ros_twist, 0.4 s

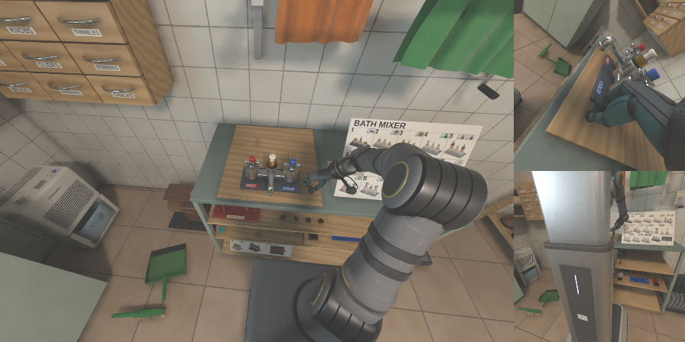R 437 -9 808, 0 0 -100, 22 98 0, 0, tips 13 34 104, 17 44 105, 3 48 106. Base. Camera 16 165 1405, 63 6 -77, 9 -100 0

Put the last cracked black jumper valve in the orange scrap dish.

twist: {linear: {x: -0.044, y: 0.040, z: 0.185}, angular: {x: 0.00, y: -0.01, z: 0.17}}
gripper: {position: 0.000}
thumb: {thumb_x: 0.000, thumb_y: 0.000, thumb_z: 0.000}
index: {index_x: 0.000, index_y: 0.000, index_z: 0.000}
middle: {middle_x: 0.000, middle_y: 0.000, middle_z: 0.000}
cmd_vel: {linear: {x: 0.000, y: 0.000}, angular: {z: 0.000}}
